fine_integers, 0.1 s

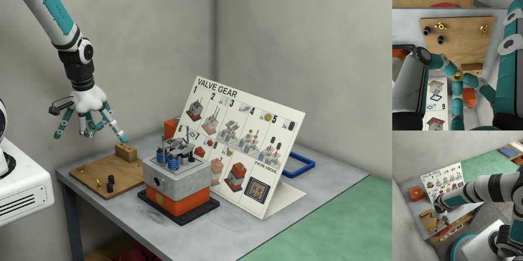R 438 218 174, 15 9 -98, 78 60 18, 14, tips 0 -15 132, 99 -32 140, 9 12 132, -9 12 132, -99 -32 140. Base. Camera -161 -920 755, 59 69 -42, 75 -66 -1
43801,21791,17441,13486,27188,2287,1417,0,-1529,13190,9927,-3233,14046,899,1232,13210,-877,1182,13223,-9945,-3218,14032,0,0,0

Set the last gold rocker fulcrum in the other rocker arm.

44853,19701,22134,12803,25619,4548,14,0,-1254,13021,10006,-3265,13989,752,977,13028,-656,904,13028,-9929,-3219,14086,5,-1,0
